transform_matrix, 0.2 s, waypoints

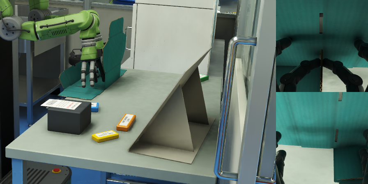R 413 -141 840, 20 -11 -97, 4 99 -11, 126, tips 18 -74 147, 18 74 147, -18 75 146, -18 -74 147. L 389 117 822, 32 -2 -95, 4 100 -1, 100, tips 18 59 146, 18 -57 145, -18 -7 142, -18 7 143. Base. Camera 932 -1877 1342, -18 94 -29, 98 20 6
right matrix: -0.978 0.044 0.203 0.413 0.021 0.993 -0.114 -0.141 -0.206 -0.107 -0.973 0.840; gripper: 0.126; thumb: 0.018 -0.074 0.147; index: 0.018 0.074 0.147; middle: -0.018 0.075 0.146; ring: -0.018 -0.074 0.147
left matrix: -0.946 0.036 0.322 0.389 0.032 0.999 -0.020 0.117 -0.323 -0.009 -0.946 0.822; gripper: 0.100; thumb: 0.018 0.059 0.146; index: 0.018 -0.057 0.145; middle: -0.018 -0.007 0.142; ring: -0.018 0.007 0.143
base: 0.000 0.000 0.000

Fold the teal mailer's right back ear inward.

right matrix: -0.978 0.044 0.203 0.401 0.022 0.994 -0.111 -0.172 -0.206 -0.104 -0.973 0.844; gripper: 0.125; thumb: 0.019 -0.074 0.147; middle: -0.018 0.076 0.146; ring: -0.018 -0.073 0.147
left matrix: -0.948 0.034 0.317 0.391 0.033 0.999 -0.008 0.118 -0.317 0.002 -0.948 0.810; gripper: 0.099; thumb: 0.018 0.057 0.146; index: 0.018 -0.058 0.146; middle: -0.018 -0.001 0.140; ring: -0.018 0.002 0.140
